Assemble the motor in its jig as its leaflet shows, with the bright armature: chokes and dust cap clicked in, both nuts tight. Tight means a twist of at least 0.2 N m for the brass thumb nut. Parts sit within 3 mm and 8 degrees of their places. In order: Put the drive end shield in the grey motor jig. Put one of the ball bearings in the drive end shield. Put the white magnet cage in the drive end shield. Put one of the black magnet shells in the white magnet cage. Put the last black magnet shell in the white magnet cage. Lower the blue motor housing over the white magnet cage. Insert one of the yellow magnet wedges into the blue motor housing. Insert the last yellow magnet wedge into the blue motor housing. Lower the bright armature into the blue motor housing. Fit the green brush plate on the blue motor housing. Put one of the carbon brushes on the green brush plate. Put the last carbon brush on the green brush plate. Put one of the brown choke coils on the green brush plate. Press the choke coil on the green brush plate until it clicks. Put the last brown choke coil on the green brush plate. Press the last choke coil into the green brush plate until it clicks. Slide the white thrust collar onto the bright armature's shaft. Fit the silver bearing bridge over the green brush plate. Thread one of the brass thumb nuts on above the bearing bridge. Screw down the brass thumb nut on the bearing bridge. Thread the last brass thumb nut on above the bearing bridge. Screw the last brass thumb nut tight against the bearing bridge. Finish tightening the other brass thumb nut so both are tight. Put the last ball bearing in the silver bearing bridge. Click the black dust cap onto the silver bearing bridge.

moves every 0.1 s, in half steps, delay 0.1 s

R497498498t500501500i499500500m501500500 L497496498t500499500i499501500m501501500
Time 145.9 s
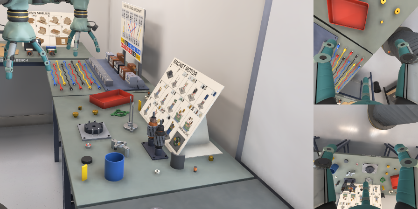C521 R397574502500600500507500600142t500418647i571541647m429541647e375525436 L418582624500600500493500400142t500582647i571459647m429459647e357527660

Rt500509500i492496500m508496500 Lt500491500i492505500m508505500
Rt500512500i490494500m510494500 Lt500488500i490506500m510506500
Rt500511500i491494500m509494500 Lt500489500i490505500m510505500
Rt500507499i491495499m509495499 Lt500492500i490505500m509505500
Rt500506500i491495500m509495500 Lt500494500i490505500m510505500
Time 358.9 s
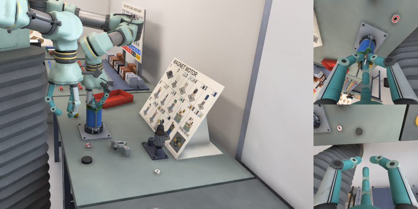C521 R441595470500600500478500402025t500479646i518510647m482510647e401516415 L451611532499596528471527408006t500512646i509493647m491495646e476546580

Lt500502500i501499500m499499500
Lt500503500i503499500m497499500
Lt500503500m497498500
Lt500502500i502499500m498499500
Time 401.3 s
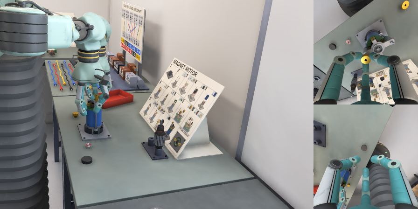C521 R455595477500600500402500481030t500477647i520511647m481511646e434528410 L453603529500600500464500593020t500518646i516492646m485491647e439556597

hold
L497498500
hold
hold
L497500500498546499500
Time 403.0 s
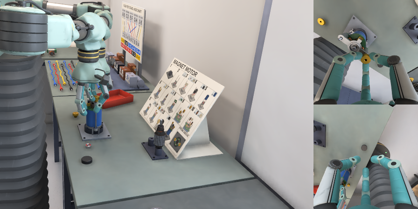C521 R455595477500600500402500481030t500477647i520511647m481511646e434528410 L453603529500600500599500489020t500518646i516491646m485491646e441538598

L497498500500648500500
L497498500500648500500
L497498500500650500500
L497498500500650500500
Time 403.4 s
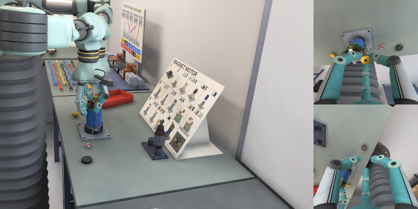C521 R455595477500600500402500481030t500477647i520511647m481511646e434528410 L453603529500600500559500419020t500518646i516491647m484491646e441530597

L497498500500650500500
L497498500500648500500
L497498500500648500500e499478492
L497498500500648500500
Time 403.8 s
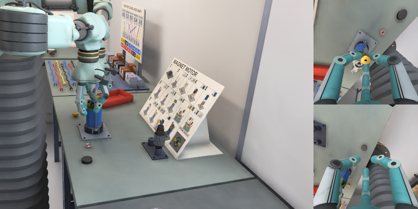C521 R455595477500600500402500481030t500477647i520511647m481511646e434528410 L453603529500600500479500402020t500518646i515491646m484491646e441524595

L496498502500648500500
L496498502500650500500
L496500502500650500500i493506496m510504496
L497498500500650500500
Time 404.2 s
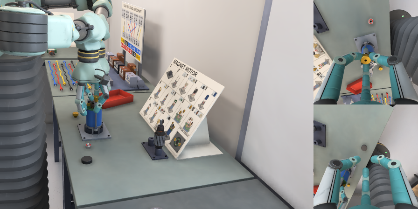C521 R455595477500600500402500481030t500477647i520511647m481511646e434528410 L453603529500600500409500459020t500518646i515491646m484492646e440519594

L497500500500648500500
L497498500500648500500
L497500500500642500500t500496499i495504498m507503497
L497498500500604500500t500499499i498501499m502501499
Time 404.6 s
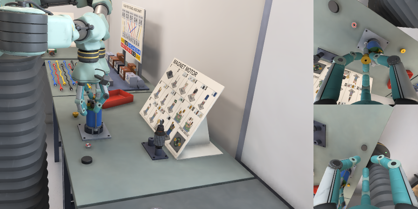C521 R455595477500600500402500481030t500477647i520511647m481511646e434528410 L453604529500600500405500530020t500518646i515491646m484491646e440516593

Lt500501500i501499500m499500500
Lt500502500i502499500m498499500
Lt500503500i503498500m498498500
L498498503500502500500i503499500
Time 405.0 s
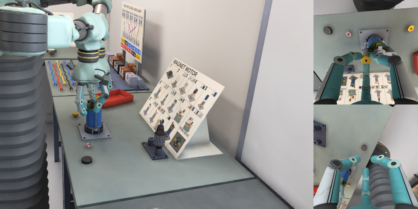C521 R455595477500600500402500481030t500477647i520511647m481511646e434528410 L452604529500600500427500569023t500520646i516490646m482491647e440515592

L498498503t500501500
Li502499500m499498500
Lt500501500i502499500
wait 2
Lt500501501
hold
